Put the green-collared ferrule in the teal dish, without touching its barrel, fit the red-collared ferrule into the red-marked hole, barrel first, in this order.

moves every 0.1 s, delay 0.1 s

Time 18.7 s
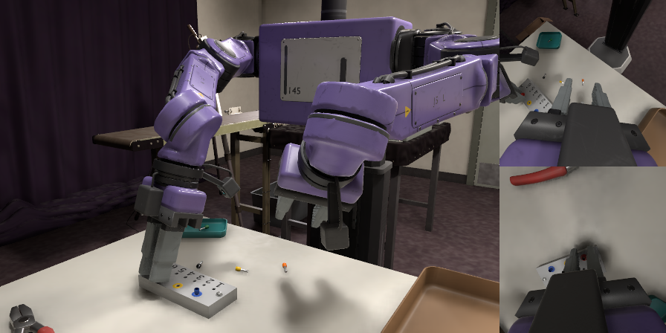C514 R465571383477595479432500573018e479500476 L516551391486569571597522497041e582502411

R500499500
R500492500
R500483500
R499467500
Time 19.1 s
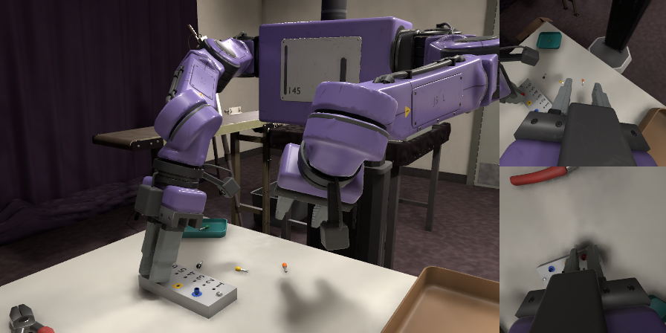C514 R465571383477595479432500573018e478500476 L516551391486569571597522497041e582502411

R500457501500500500522
R500456501
R500464501
R500478501
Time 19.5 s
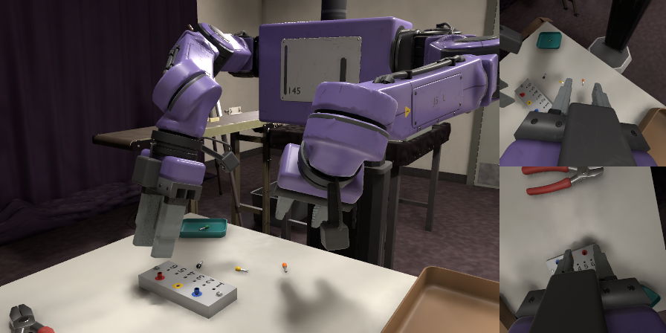C514 R465558383477595479432500573040e475489477 L516551391486569571597522497041e582502411

hold
hold
hold
hold
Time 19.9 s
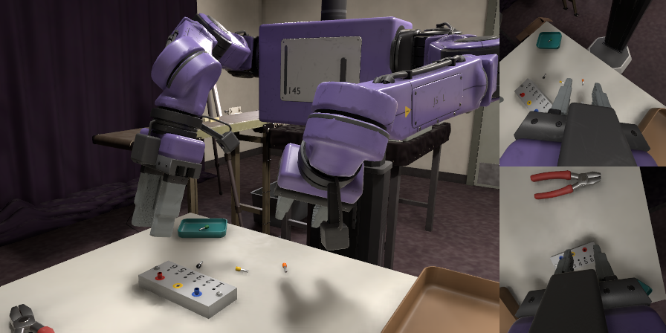C514 R465554383477595479432500573040e474488477 L516551391486569571597522497041e582502411

hold
hold
hold
hold
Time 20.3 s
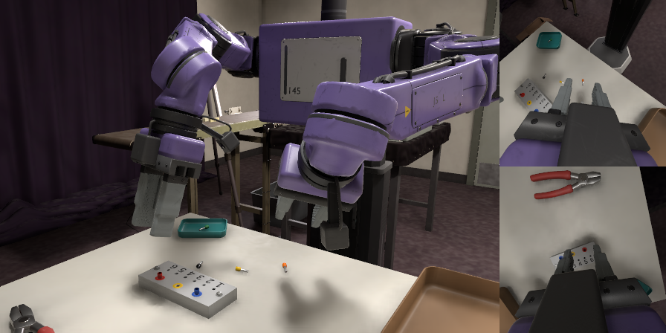C514 R465554383477595479432500573040e474488477 L516551391486569571597522497041e582502411

hold
hold
hold
hold
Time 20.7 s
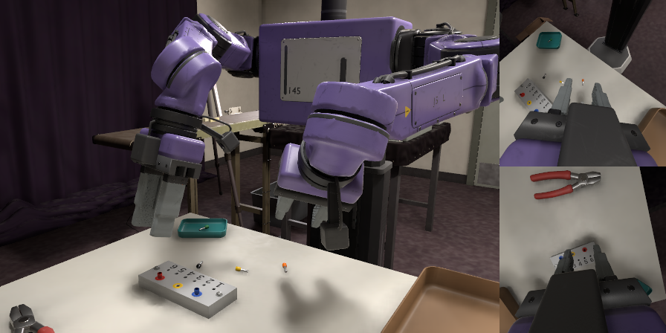C514 R465554383477595479432500573040e474488477 L516551391486569571597522497041e582502411

done
